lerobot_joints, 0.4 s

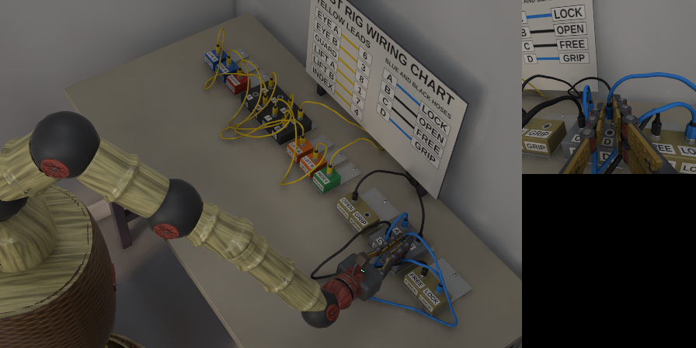R joints 18 48 71 21 -63 -61 -146, 867 -50 93, 83 55 -12, 55 -83 1, 13. Torso joints 310. Base. Camera 378 -916 1502, 11 62 -78, 99 -17 1
{"j1.pos": 18.5, "j2.pos": 48.2, "j3.pos": 71.0, "j4.pos": 21.5, "j5.pos": -63.1, "j6.pos": -61.3, "j7.pos": -146.3, "grip.pos": 10, "t1.pos": 310.0, "forward.pos": 0.0, "left.pos": 0.0, "turn_left.pos": 0.0}

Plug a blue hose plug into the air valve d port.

{"j1.pos": 18.4, "j2.pos": 48.3, "j3.pos": 71.2, "j4.pos": 21.3, "j5.pos": -62.9, "j6.pos": -61.3, "j7.pos": -147.1, "grip.pos": 0, "t1.pos": 310.0, "forward.pos": -0.1, "left.pos": 0.1, "turn_left.pos": 0.0}
